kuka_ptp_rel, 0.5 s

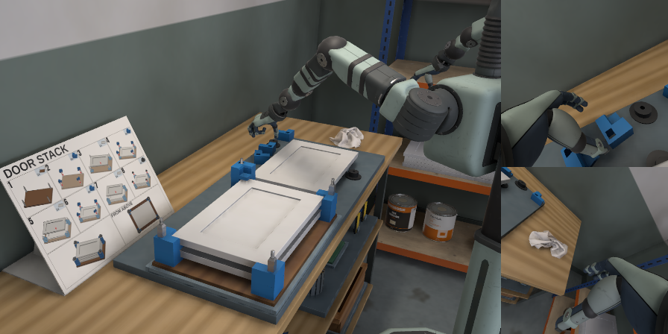R joints 160 38 -6 107 11 -11 -43, 521 -376 220, 1 0 -100, 99 11 1, 81, tips 12 -11 103, 17 85 105, 4 90 105, -11 90 102. L joints 114 6 17 71 23 1 33, 698 196 102, 23 -30 -93, -77 -64 1, 66, tips 12 0 105, 20 -79 105, 5 -79 106, -8 -34 55. Torso joints 704. Base. Camera -644 1184 716, 75 -52 -41, -56 -83 3

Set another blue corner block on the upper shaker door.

R: PTP_REL {A1 -0.08, A2 0.01, A3 0.01, A4 -0.09, A5 -0.02, A6 -0.04, A7 -0.01}
L: PTP_REL {A1 -2.79, A2 -1.33, A3 0.42, A4 -3.83, A5 -0.09, A6 -0.18, A7 0.60}
L: GRIP(65.8)
